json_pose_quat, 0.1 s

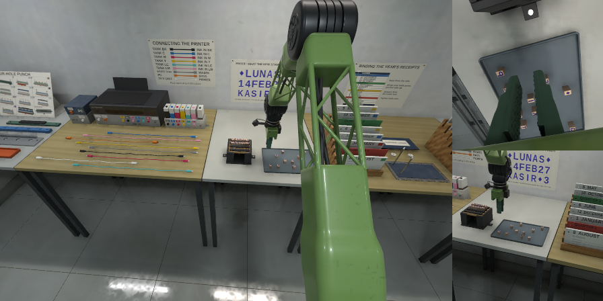R 898 46 98, 0 0 -100, 100 0 0, 17. Base. Camera 25 201 794, 76 5 -64, 7 -100 0
{"arm": {"position": [0.898, 0.046, 0.098], "rotation": [0.001, -0.707, -0.707, -0.002], "gripper": 0.017}, "base": [0.000, 0.000, 0.000]}

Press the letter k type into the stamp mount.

{"arm": {"position": [0.891, -0.008, 0.080], "rotation": [-0.001, -0.706, -0.708, 0.000]}}
